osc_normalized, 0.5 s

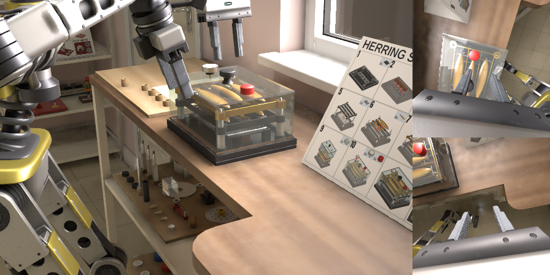R 356 -279 232, 28 13 -95, 39 -92 -1, 53. L 466 -23 227, 7 -16 -98, -92 -39 0, 41. Base. Camera 365 -1313 539, 3 93 -37, 100 -5 -3

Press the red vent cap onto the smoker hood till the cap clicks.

[0.000, 0.000, 0.000, 0.000, 0.000, 0.000, 0.03, -0.358, 0.202, 0.117, 0.000, 0.000, 0.000, 0.25, 0.000, 0.000, 0.000]
